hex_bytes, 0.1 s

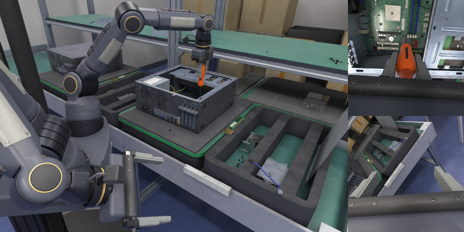R -23 365 343, 78 47 41, 15 50 -85, 110. L 134 345 1022, 3 100 3, 62 -4 78, 32. Camera 672, 1 49 87, 100 -2 0

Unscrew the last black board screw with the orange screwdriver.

8008008008008008000008078078007FD803566FFF
